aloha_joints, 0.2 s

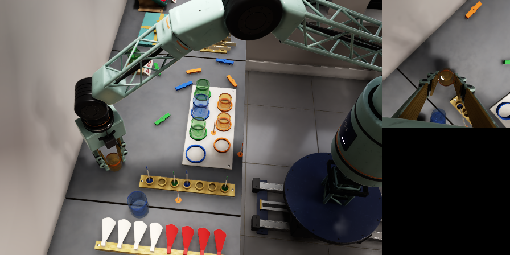R joints -14 59 70 0 51 64, 975 239 882, 0 0 -100, -76 -65 0, 48. Torso joints 159. Base. Camera 650 799 1979, 5 -55 -84, -99 -10 0
[-0.248, 1.031, 1.222, -0.001, 0.885, 1.119, 0.27, 0.159, 0.000, 0.000, 0.000]

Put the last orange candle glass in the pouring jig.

[-0.246, 0.973, 1.306, -0.001, 0.861, 1.116, 0.25, 0.159, 0.000, 0.000, 0.000]
